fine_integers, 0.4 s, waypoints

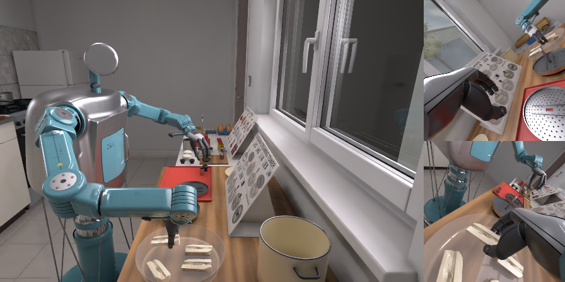R 472 -339 58, -16 0 -99, -16 99 2, 28, tips 15 25 124, 21 68 125, 4 68 125. L 500 139 151, 30 -31 -90, -62 65 -44, 40, tips 15 -20 124, 21 -74 125, 4 -75 125. Base. Camera 659 -997 573, -9 95 -29, 100 10 1
47189,-33948,5784,2374,-29710,-177,2800,1504,2508,12396,2116,6789,12525,370,6827,12505,50006,13898,15087,-10881,26980,-6183,3970,1474,-1969,12385,2092,-7404,12493,412,-7472,12478,0,0,0

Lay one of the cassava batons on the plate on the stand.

47548,-30537,21837,-2084,-29764,-533,1355,1624,4123,11981,2044,5624,12229,395,6193,12316,50007,13907,15102,-10883,26978,-6181,3964,1490,-1961,12387,2088,-7371,12493,415,-7478,12474,-5,21,1
